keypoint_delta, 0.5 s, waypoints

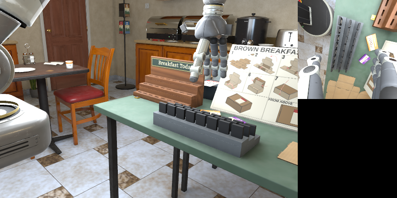R 186 145 768, -5 100 -6, 56 8 82, 152, tips 0 -92 176, 30 90 178, 0 90 178, -30 90 178. Base. Camera 340, 0 29 96, 100 -1 0

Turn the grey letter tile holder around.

R508556488475500519520501482t500502501i500499500m500499500r500499500
